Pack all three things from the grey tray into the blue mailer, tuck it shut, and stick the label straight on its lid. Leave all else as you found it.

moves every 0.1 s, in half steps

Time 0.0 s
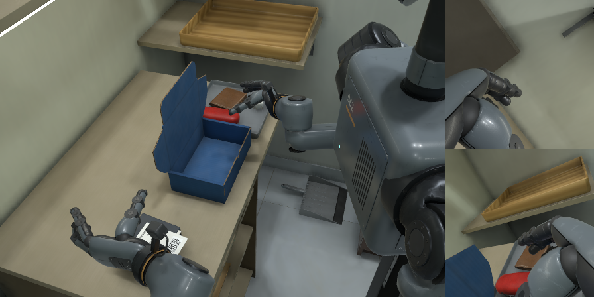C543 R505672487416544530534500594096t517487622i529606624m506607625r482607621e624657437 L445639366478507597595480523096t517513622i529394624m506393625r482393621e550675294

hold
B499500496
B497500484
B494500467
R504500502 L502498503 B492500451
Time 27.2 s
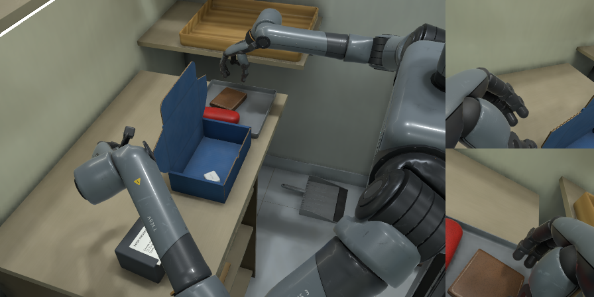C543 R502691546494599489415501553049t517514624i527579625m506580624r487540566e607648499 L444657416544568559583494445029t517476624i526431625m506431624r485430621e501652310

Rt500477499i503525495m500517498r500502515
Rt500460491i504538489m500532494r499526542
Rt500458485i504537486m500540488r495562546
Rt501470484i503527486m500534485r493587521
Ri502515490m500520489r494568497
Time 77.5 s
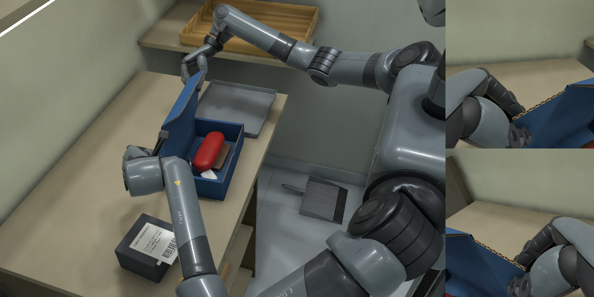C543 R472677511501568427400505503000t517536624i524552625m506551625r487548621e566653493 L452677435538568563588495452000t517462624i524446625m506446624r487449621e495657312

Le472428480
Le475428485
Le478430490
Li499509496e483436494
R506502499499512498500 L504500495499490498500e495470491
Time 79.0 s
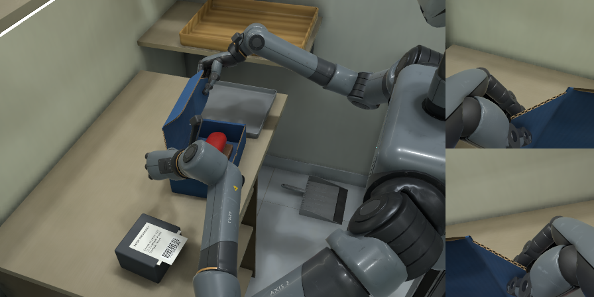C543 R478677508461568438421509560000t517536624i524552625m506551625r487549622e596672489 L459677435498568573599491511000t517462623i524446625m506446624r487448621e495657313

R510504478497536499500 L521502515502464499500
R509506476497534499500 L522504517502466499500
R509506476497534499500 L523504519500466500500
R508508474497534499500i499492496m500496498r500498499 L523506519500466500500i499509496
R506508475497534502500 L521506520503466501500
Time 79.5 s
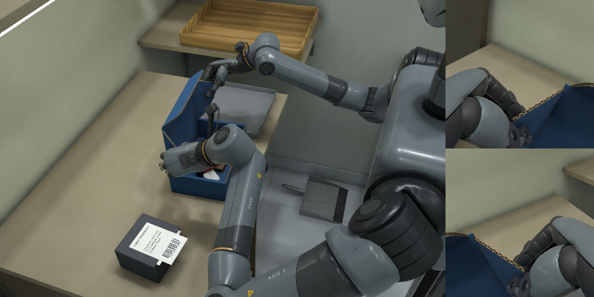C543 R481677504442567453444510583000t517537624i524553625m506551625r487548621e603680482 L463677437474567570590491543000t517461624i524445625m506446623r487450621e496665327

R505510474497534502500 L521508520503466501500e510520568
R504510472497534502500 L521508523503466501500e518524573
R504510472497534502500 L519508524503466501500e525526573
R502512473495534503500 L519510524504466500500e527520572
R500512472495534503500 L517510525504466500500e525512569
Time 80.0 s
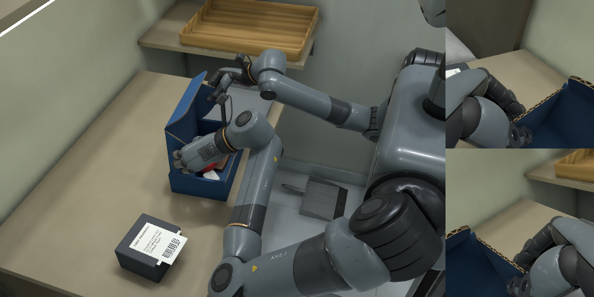C543 R483678499428564474474510596000t518537623i524554625m506552625r487548621e603688470 L467678440451563560571490569000t518461623i524444625m506446624r487450621e501671344

R500514472495534503500 L516510523503468501500e524508567
R497514472495526503500t500513496i499491497r500497498 L514512524503474501500t501489496i499512496e522506557
R495514473496516505500 L514512524504482502500
R499518475498508508500 L517516520505492504500
R505524476499500510500 L519522517504500507500e504500507
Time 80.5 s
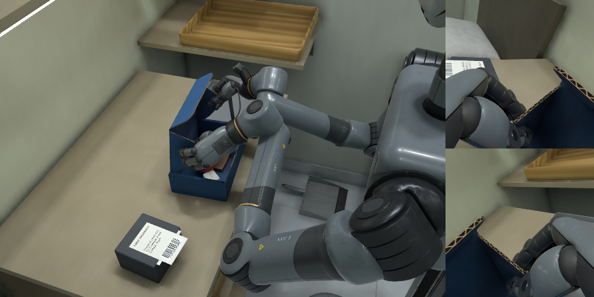C543 R485679495420559491497510599001t518537623i524556626m506554626r487548621e602692459 L471679443435559548554490584001t518461623i524442626m506445624r487450621e506672357

R504524479500496507500t500512496m500492497r500498499 L515522514503506505500t500489496r500501500e497496499
hold
L501510513501506497500
Ri499487496m500490495r500499500
hold
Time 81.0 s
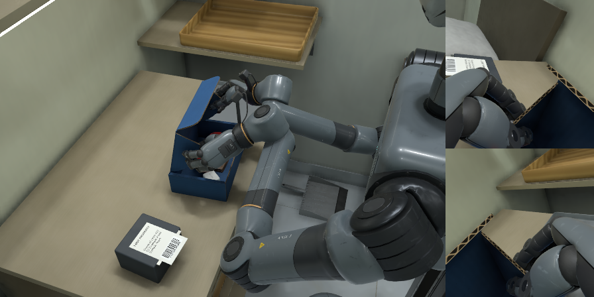C543 R486680494417556493497508600002t517537623i524557626m506554627r487547621e605693457 L473680443432555549554492584002t518461623i525441626m506444624r487450621e506672357

R496518489497494502500 L504516511502506499500
R503526486497494507500 L512524509502506503500t499490497i499515494m500505498
R508530486499492510500 L517528506504504507500e522524494
R507530489501488509500 L516528504504502507500e535534496
R508530493500484507500 L515526502503498505500r500502499e543536498
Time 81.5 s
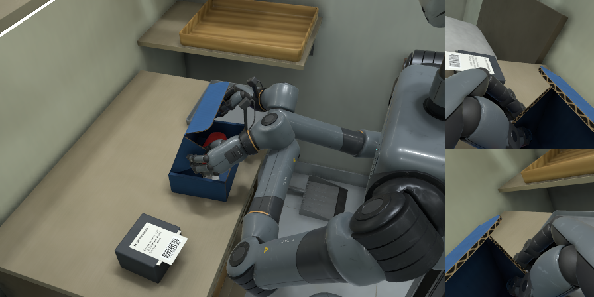C543 R489684493414550492494505600002t517538623i524558627m506555626r487547621e613694453 L476684442428549549553493585002t517461623i525441626m506444625r487451621e510676356

R506528499501482506500 L512524497505494504500e547534500
R507524503501484506500t501510497i499486495r500499499 L510522494505494504500e545532497
R508522505500488504500 L507520491504494502500e538526494
R503516501501492502500 L503514493503498501500t502491497i499515495e525516495
hold
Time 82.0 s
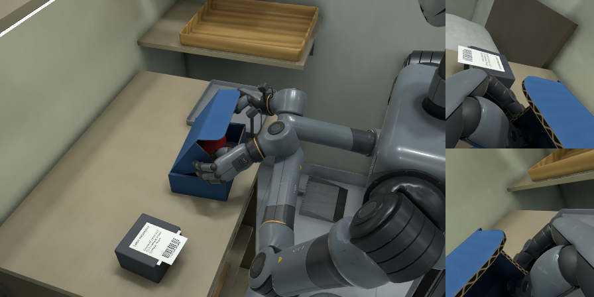C543 R492688494412545486485502599001t516537623i524556626m506554626r487547620e621692453 L478688440423544546548493588000t516461623i524445625m506446624r487451621e519683355

hold
hold
Rt502509497i499490496m500493496 L499504503499500498500i499511496
R497504495t501504499i500496499m500497499r500499500
Rt499500500i500501500m500501500r500501500
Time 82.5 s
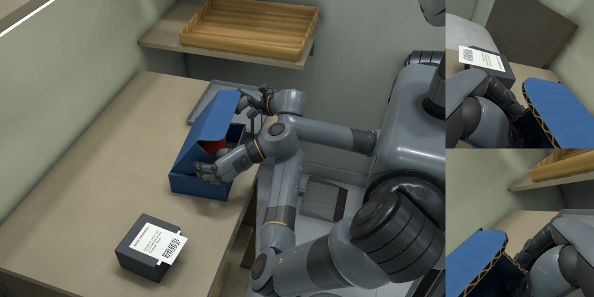C543 R492688494412546486485502599002t517536623i524557626m506554626r487547620e621692453 L478688439422544546548493588000t516462623i524445625m506446624r487451621e520683355

Rt500499500i500501500
Rt500499500i500501500m500502500r500502500
Rt500498500i500501500m500502500r500503500
Rt500496499i500504499m500505499r499506500
Rt500489500i501513499m500511498r499514501
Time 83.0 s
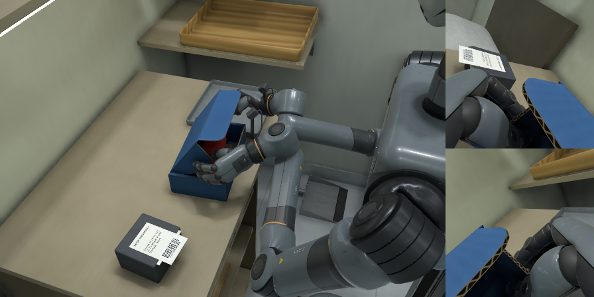C543 R492688494412546485484502599011t516533623i525561626m506559626r487552620e621692454 L478688439422544546548493588000t516462623i524445625m506446624r487451621e520683355

Rt500491500i501513498m500512499r499512500
Rt500495500i501509497m500510499r499509500
Ri500500499m500503500r499507500 Lt503489497m500502499
Ri500496500m500499500
hold
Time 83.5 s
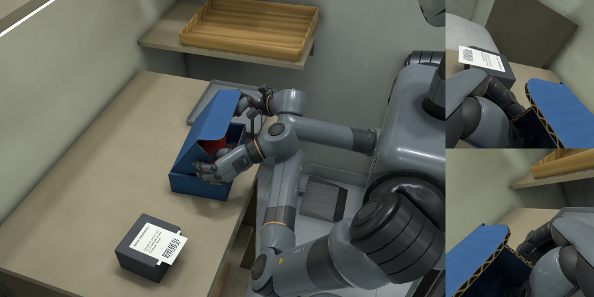C543 R492688493413546484484502599026t516526623i526569624m506568625r486566621e621692454 L478688439423544546548493588000t517462624i524446625m506446624r487451621e520683355

Ri500497501r500502500
R501500502
R526494496
R556486492500498500500t500498501i500502500m500502500r500503500
R565468512506492494500t500492501i501508500m500508500r499508500
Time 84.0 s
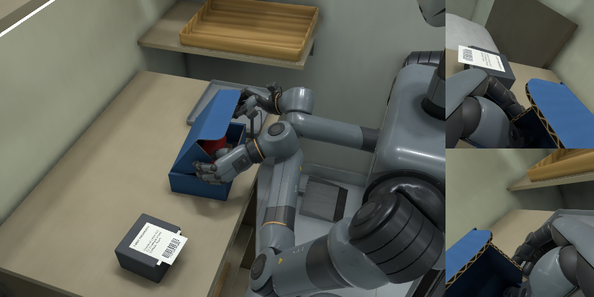C543 R499686493413546484483502598027t516525624i525568625m506568625r485569621e627690453 L478688439423544546548492588000t517462624i524446625m506446624r487451621e520683355

R554448540511482487500t500487500i501513500m500513500r499513500e562442589
R539434561515476482500t501483500i502517500m500517500r499516500e553418624
R528426567518474480500t500484500i501516500m500516500r499515500e540402625
R511418557519474482500t500489500r499510500e519396614
R490410541519474482500e495394605
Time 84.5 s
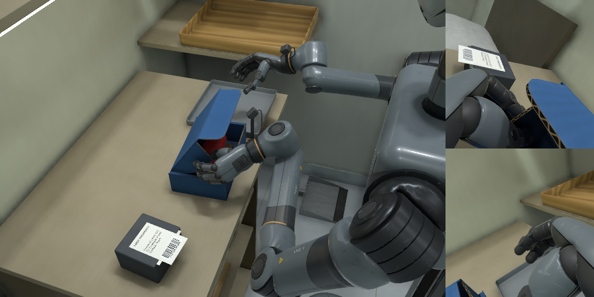C543 R507667507426563474461491592068t516505624i527589625m506589625r484589621e639669480 L478688440423544546548493588000t517462624i524446625m506446624r487451621e520683355

R467408527518476480500r500502500e471394599
R454410516518476480500e453396589
R451422496519476482500e449404570
R453440477519476482500e446414553
R455466452518474480500
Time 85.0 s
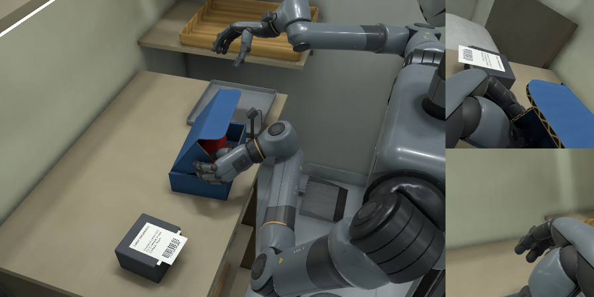C543 R496648505446579473439485578070t516504624i528590625m506590625r484590621e627642502 L478688440423544546548493588000t517462624i524446625m506446624r487451621e520683355

R459486431518474480500
R462502413518476483500
R463512403518476483500
R463516399518474483500
R462516397518474480500
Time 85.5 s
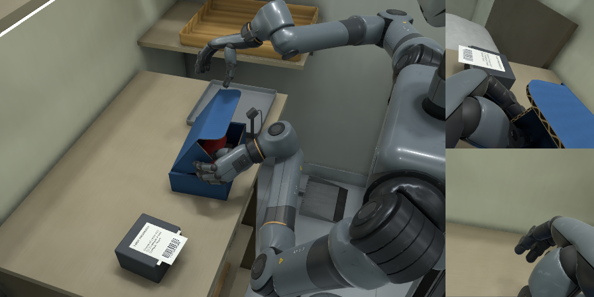C543 R487650481467592477420486559070t516504624i528590625m506590625r484590621e609635508 L478688440423544546548493588000t517462624i524446625m506446624r487451621e520683355

R462516397518474480500
R464516400518474483500
R476512433512482488500
R491504473 Lt501489496
R501500497500498500500
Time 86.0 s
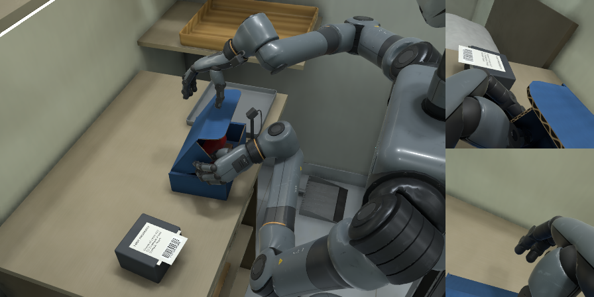C543 R482653464480597484411490545070t516504624i528590625m506590625r484590621e588638507 L478688439423544546548492588000t517462624i524446625m506446624r487451621e520683355

hold
hold
hold
R507512503
R515524510501502502500
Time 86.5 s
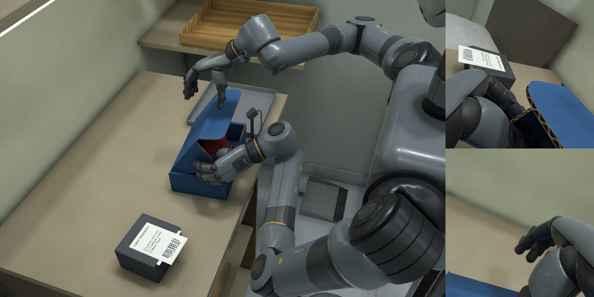C543 R483655465480597484411489545070t516504624i528590625m506590625r484590621e589638507 L478688439423544546548492588000t517462624i524447625m506446624r487451621e520683355

R521530511
R520530509
R512530504
R505528501
R503526501
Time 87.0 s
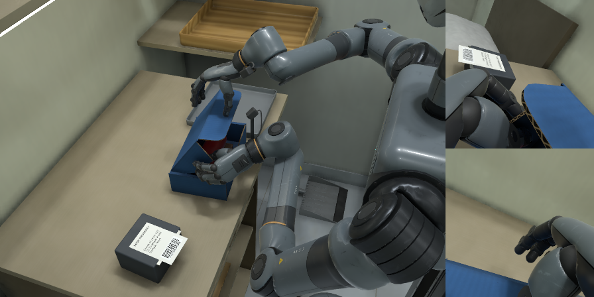C543 R486662466479597484412488545070t516503624i528590625m506590625r484590621e596640507 L478688440423544546548492588000t517462624i524447625m506446624r487451621e520683355

R500522500 Lt501492497i499507497
R498520501 Lt500497499i500502499m500501500r500501500
R497520502 L504500500t500501500i500499500m500499500r500499500
R497514502t501500500 L532496490t500501500i500499500m500498500r500498500e526516494
L557490475500504500500t500502500i500498500m500498500r500497500e549532480
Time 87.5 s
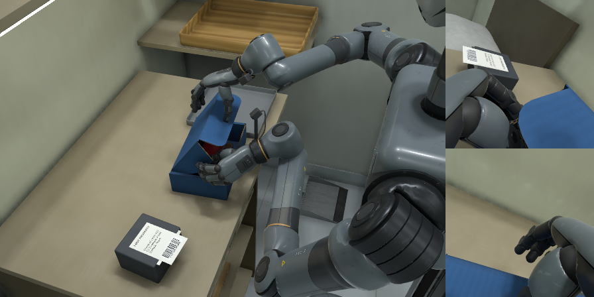C543 R486667467480597484412489545072t517502624i528590625m506590625r484590621e596642506 L482688438423545546548492587003t517463624i524444625m506444624r487450621e522684355

Rt501502500 L548484444496514498500t500503500i500498500m500498500r500497500e551540437
L514482417493524497500m500498500e544538394
R498500497501500502500t500502500 L475486419492530495500t500507500i501491500m500492500r499489500e535526386
L446492441491532496500t500512500i501487499m500487500r498483500e526512403
L420496480491534496500t500516500i502483499m500484500r498480500e503498435
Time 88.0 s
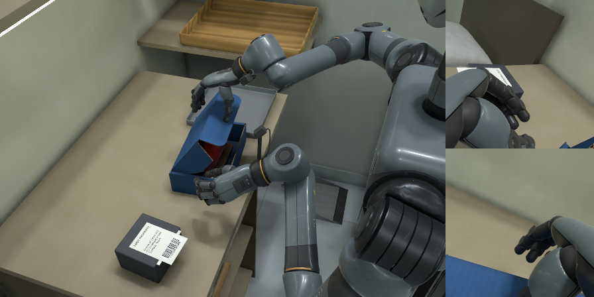C543 R486666466479597484412488545071t517503623i528590625m506590625r484590621e596643506 L480684422439551560568495573023t517473624i525434625m506434624r486436621e533692332

Rt500502500 L403500509491534496500t500518500i502482500m500483501r498481500e471486464
L392502522491532496500t500518500i502482500m500481500r499486501e447476478
L388502523491532496500t500519500i502482500m500481500r498481500e437470484
L389502524491534496500t500519500i502483500m500481500r498482500e435466488
Rt499502500 L393504527491534496500t500518499i501486501m500482500r498480499e434462495
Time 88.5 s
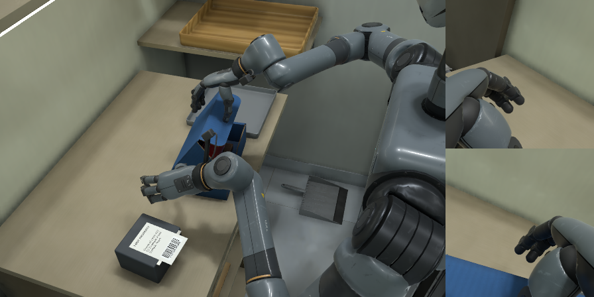C543 R486667466479597484412488545071t517503623i528590625m506590625r484590621e596643506 L455685428459558570586498552074t517498624i528408625m506408625r484410622e520686325

L403506537492532495500t500511499m500489500r499488499e438460505
L417512545491532493500i501494499r499493500e440458517
L437520559490532494500e447460529
L454526572491532496500r500499500
R501502502 L471534585492534495500i500497499
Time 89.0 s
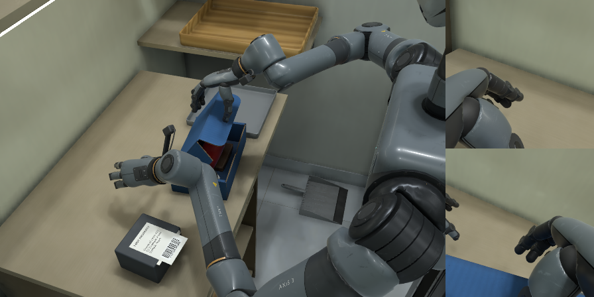C543 R486667466479597484412488545070t517503623i528590625m506590625r484590621e596643506 L436690444487566574598497520094t516509623i528401626m506397625r482397621e505676331

Rt499502501 L485540593491534493500
L495544596490532494500
L503546591491532496500
L518548573491528496500e486472559
L531546549493522497500e495484538
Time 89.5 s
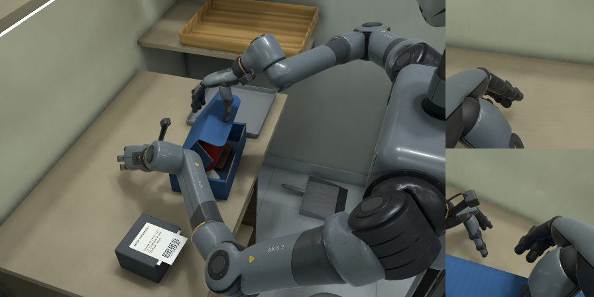C543 R486667466479596484412488545070t517504624i528590625m506590625r484590621e596643506 L438703466511572569599493492094t516509623i528400625m506397625r482397621e499668349

L535528523496512498500
L533512501
Rt499501499 L531502493
L528500493500500500500
L517500497
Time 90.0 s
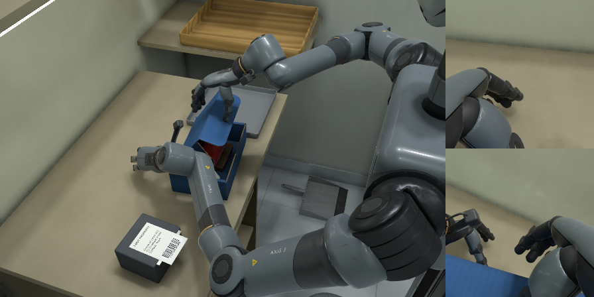C543 R486667466479597484412488545070t516503623i528590625m506590625r484590621e597643506 L446705466513573567599492489092t517507624i528400625m506397625r482397621e501670348

hold
hold
R504522500498498492500 Lt500503499
R508542498495496484500 Lt500504499
R511544498499498494500e509504499
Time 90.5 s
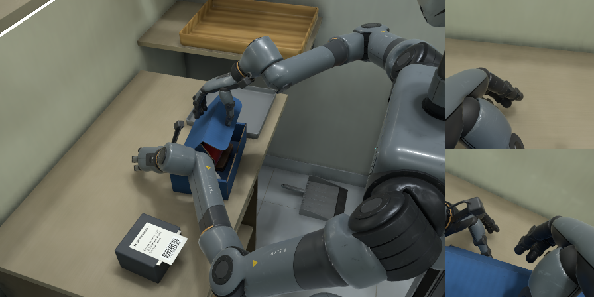C543 R487672466486597482410495544070t516504623i528590625m506590625r484590621e596643506 L446705466514573567599492488092t517507624i528400625m506397625r482397621e501670348

R511538498503500510500 Lt500505499
R511540498507500519500t500501501
R509544499506500522500 Lt499505498
R504544500504500519500
R498542501503500512500t501504501
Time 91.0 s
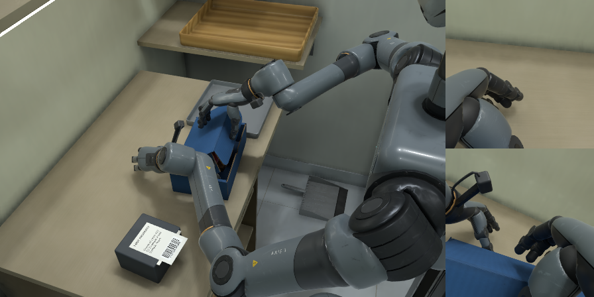C543 R489682466472595486412480543074t516500623i528590625m506590625r484590621e604648504 L446705466514573567599492488092t517507623i528400625m506397625r482397621e501670348

R492536502502500508500t501506501 Lt499507498
R489532502
R492526502t501508501 Lt499507498
R497518502t501509501 Lt499507497
R498510501502500503500t501509500 Lt499507497
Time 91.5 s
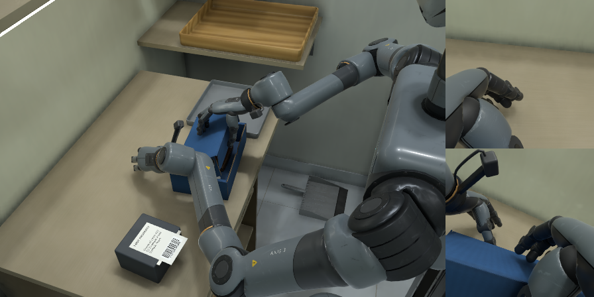C543 R488688466470594486412478543072t517502624i528590625m506590625r483591621e605653502 L446705466514573567599492489093t517508623i528400625m506397625r482397621e501670348

Rt501505501i500499500m500499500r500499500
Rt500508501i500496500m500497500 Lt500505498
Rt500511501i500494500m500496500r500498500 Lt500504499
Rr500498500 Lt501502499
Lt501501500
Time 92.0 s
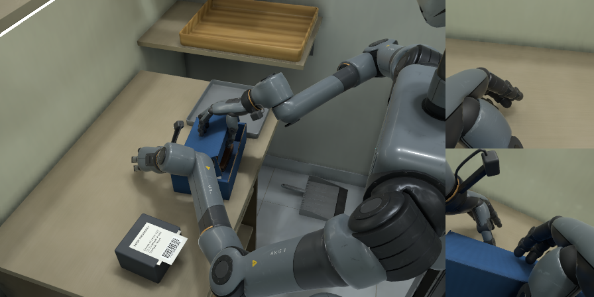C543 R487688466469594487413477543063t517507625i527585625m506587625r483590621e606654502 L446705466514573567599492488093t517508622i528400625m506397625r482397621e501670348

Rt500507500i500498500m500497500 L503500501t501500500
Rt500503500i500500499m500498500 Lt501500500
Rt500501500i500501500 Lt501498501
Rt500500499i500503500m500499500 Lt501498501
Rt500500499
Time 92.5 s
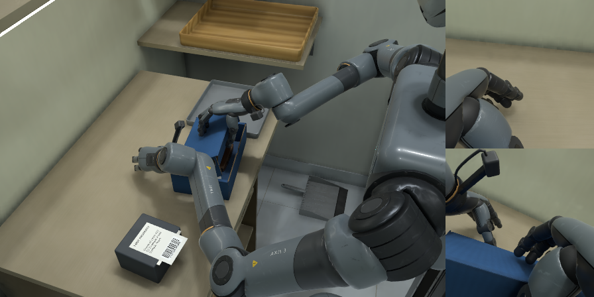C543 R487688466469594487413477543066t517504624i527586625m506587625r484590621e606654502 L447705466514573567599492488091t518505623i528399625m506397625r482397621e501670348

Rt500501500i500502500r500499500 Lt500502500
Rt500501500 Lt499504500
hold
Ri500501500
hold
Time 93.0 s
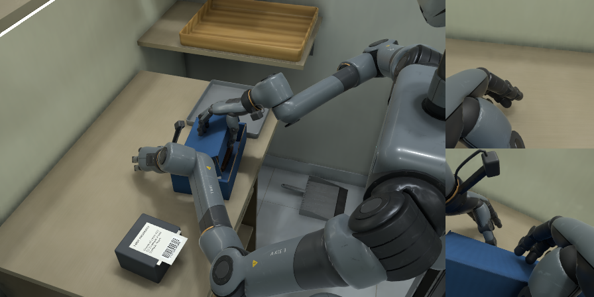C543 R487688466469594487413477543069t516502623i527587625m506587625r483590620e606654502 L446705466514573567599492489093t517508624i529399625m506397625r482397621e501670348

Lt499502499
R501506502499502503500
R507510500500502507500 Lt499503499
R512514497502500511500
R517516497502500511500m500499500 Lt499503499
R517514497503502510500t501503501r500499501 Lt499503499
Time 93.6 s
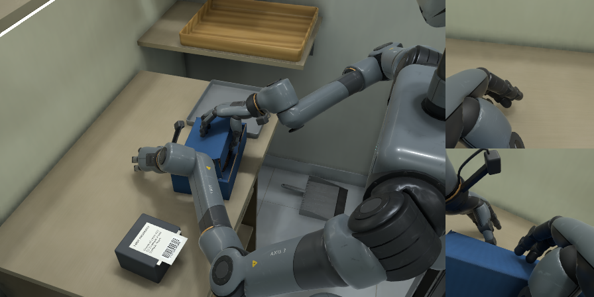C543 R489690466462592488414470542071t516501623i527588625m506589625r483592620e610656501 L446705466514573567599492489094t517509623i529399625m506397625r482397621e501670348

R517512497501502506500
R516510495t500502500m500498500r500499500 Lt501500500
R513510495496500493500t500501500m500499500e503488505 Lt500499501
R513510495495502487500t500498500i500502500m500501500r500501499
R511512496495502484500t500498500i500504500m500501500r500501500
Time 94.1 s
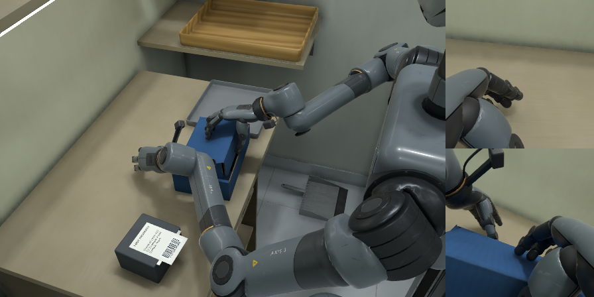C543 R493691465462592488415470542075t516500623i527588625m506593625r483596620e613655500 L446705466514573567599492488096t517510623i529399625m506397625r482397621e501670348

R511514496494500482500t500498500i500504500m500501500r500501500 Lt500499500
R508514498494500482500t500498500i500504500r500501500
R506512499495502484500t500498500i501506500m500501500r500501501
R504512500497502488500t501499500r500500501
R504514500497500490500t501501500m500499500
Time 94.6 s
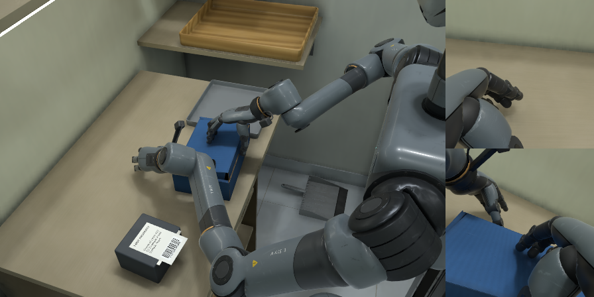C543 R495694464475596486412483544085t516495623i528596625m506599625r483600620e610653502 L446705466514573567599492489094t517509623i529399625m506397625r482397621e501670348

R503518501r500498501
R503520501m500498500r500497501
R503516501m500497500r500497501
R500514500r500496501
R500512500
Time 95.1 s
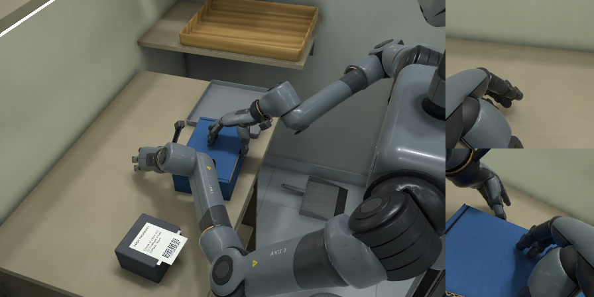C543 R495697464476596485411485543084t517497623i528597625m506597624r483600621e610654501 L446705466514573567599492488095t517509623i529399625m506397625r482397621e501670348

R500510500r500495501
hold
hold
R503474510496498498500t500506501i500496500m500495501r501494501 L480466498497500507500
R502442520496494498500t500512500i499491499m500489500r501489500e507444524 L465434493493500516500t500494501i500501500m500502500r500503500
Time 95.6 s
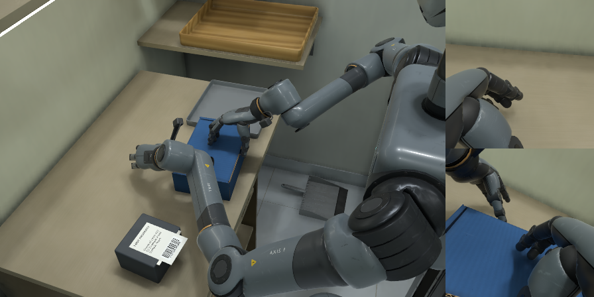C543 R496694465477596484411485542079t517499624i528594625m506594625r483596622e611653502 L443700466511574566599495489094t517509623i529399625m506397625r482397621e500669348

R497440530496484505500t500513500i499489500m500488500r501489500e519430524 L477422477491500524500t500489501i499507500m500508500r501509500
R493466539492472510500t500511500i499489500m500488500r501489500 L504436456489500528500t500486501i499509500m500512500r501512500
R492482549491466512500t500511500i499487500m500488500r501488500 L526456431488500530500t500489500i499507499m500512500r501512500e495502429
R491486555494464513500t500511500i499488500m500488500r501488500 L540478415488500530500t500490500i499506499m500512500r501512500
R489488556494466513500t500510500i499489500m500493500r501488500 L544492411489500528500t500489500i499508499m500512500r501512500
